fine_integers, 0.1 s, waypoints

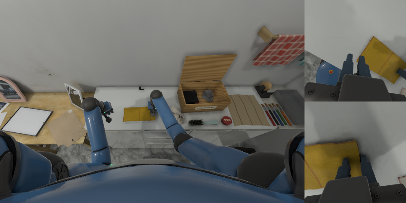R 514 -9 14, 0 7 -100, 2 -100 -7, 25. L 454 283 134, 31 -7 -95, 45 -87 21, 13. Base. Head 0 58. Camera 98 -1 832, 53 0 -85, 0 -100 0
51397,-925,1356,-30723,-239,10,2525,45447,28332,13436,28682,7380,4314,1341,0,0,0,17,10112

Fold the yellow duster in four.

51399,-819,1170,-30779,-227,11,917,45460,28444,13461,28644,7407,4330,1341,4,72,8,89,10107
